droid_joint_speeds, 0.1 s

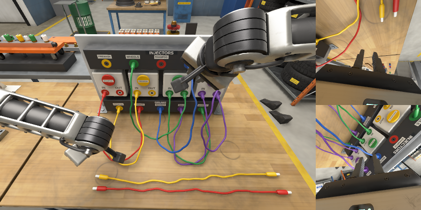R joints 108 39 -99 128 -122 83 -47, 461 -107 325, 69 1 -72, 47 76 46, 25. L joints 87 39 -118 130 -124 101 -27, 335 232 128, 26 50 -83, -84 54 7, 25. Torso joints 479. Base. Head 0 46. Camera 120 0 554, 70 0 -72, 0 -100 0

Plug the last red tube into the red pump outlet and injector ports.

[0.12, 0.26, -0.04, 0.21, 0.30, 0.53, 0.21, 0.77, -0.09, -0.02, 0.04, 0.01, 0.03, 0.02, 0.22, 0.77, 0.001, 0.000, 0.000, 0.00, 0.00, 0.00]
